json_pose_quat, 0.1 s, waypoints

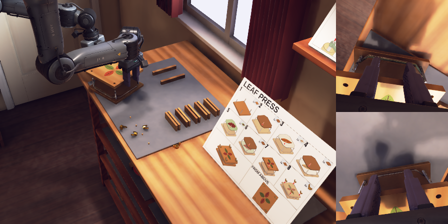R 328 -83 94, -2 4 -100, -90 -43 0, 40. L 242 96 89, 7 -16 -99, 90 44 -1, 40. Base. Camera -77 -1310 1024, 32 69 -65, 91 -42 1
{"right": {"position": [0.328, -0.083, 0.094], "rotation": [0.013, -0.846, 0.533, 0.021], "gripper": 0.040}, "left": {"position": [0.242, 0.096, 0.089], "rotation": [0.070, 0.528, 0.845, -0.049], "gripper": 0.040}, "base": [0.000, 0.000, 0.000]}

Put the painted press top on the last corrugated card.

{"right": {"position": [0.324, -0.075, 0.092], "rotation": [0.020, -0.843, 0.537, 0.032]}, "left": {"position": [0.245, 0.087, 0.090], "rotation": [0.081, 0.528, 0.844, -0.054]}}
